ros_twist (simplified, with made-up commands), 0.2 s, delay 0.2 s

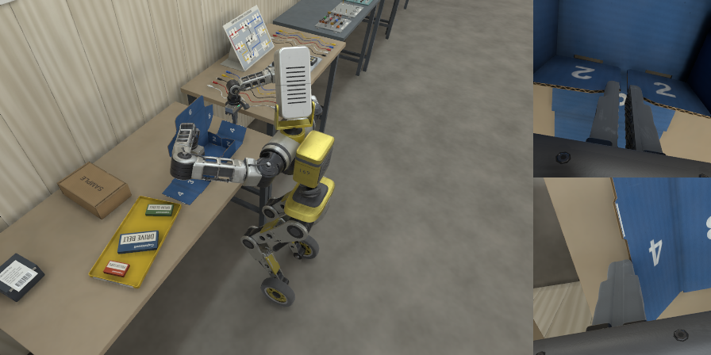R 461 -224 69, 0 0 -100, -5 100 0, 0. L 443 168 75, 1 0 -100, -100 -4 -1, 8. Base. Camera -373 1042 1199, 31 -62 -72, -88 -47 3

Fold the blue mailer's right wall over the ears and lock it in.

right_twist: {linear: {x: 0.005, y: -0.099, z: -0.119}, angular: {x: 0.24, y: -0.01, z: -0.01}}
right_gripper: {position: 0.000}
left_twist: {linear: {x: 0.000, y: 0.000, z: 0.000}, angular: {x: 0.00, y: 0.00, z: 0.00}}
left_gripper: {position: 0.012}
cmd_vel: {linear: {x: 0.000, y: 0.000}, angular: {z: 0.00}}
